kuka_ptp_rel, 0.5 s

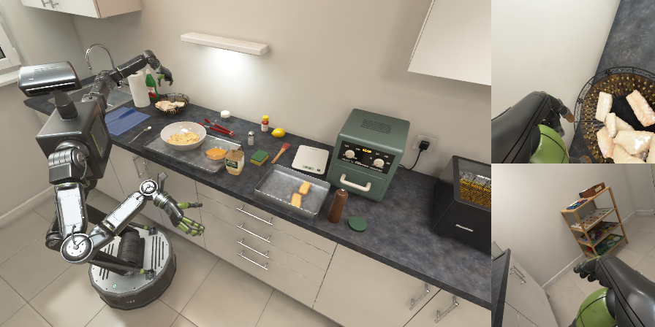R joints 9 60 -20 128 -8 -89 152, 487 -419 111, 90 -4 -43, -4 -100 0, 96, tips 15 -12 123, 21 106 124, 4 106 126, -13 107 121, -27 101 104. L joints 85 93 -65 79 68 -82 -3, 362 694 193, -24 25 -94, -93 -34 15, 36, tips 15 -12 124, 15 -82 125, 6 -44 74, -9 -40 66, -22 -39 59. Torso joints 444. Base. Camera 505 -1097 911, 18 75 -63, 98 -22 1

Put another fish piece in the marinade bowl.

L: PTP_REL {A1 -0.97, A2 0.14, A3 -0.97, A4 -12.69, A5 11.19, A6 5.16, A7 -9.11}
L: GRIP(36.5)
